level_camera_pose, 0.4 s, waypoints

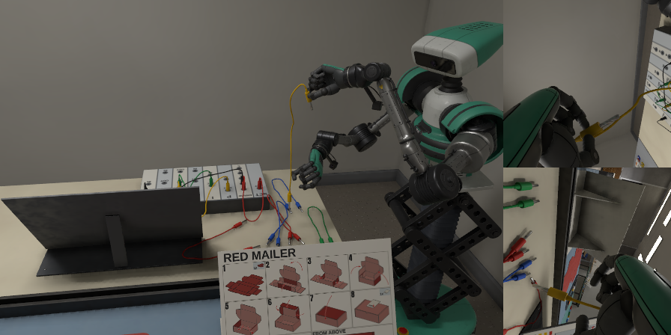R 147 751 1265, -84 46 -29, 31 -4 -95, 27, tips 16 18 107, 16 76 108, 6 43 74, -10 40 66, -21 39 59. L 160 428 1233, -90 43 -4, 5 0 -100, 2, tips 18 -34 107, 18 -57 109, 7 -45 63, -10 -43 56, -22 -42 50. Base. Camera 924, 0 48 88, 100 0 0
R537688566416546471531496405027t500500500i500500500m500500500r500500500l500500500 L540607558410543496505500400002t500500500i500500500m500500500r500500500l500500500 B500500500

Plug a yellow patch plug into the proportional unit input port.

R533696564416546471531496405020t500503500i500497500 L540607558410543496505500400000t501482489i504517489m500500499r500500501l501501501
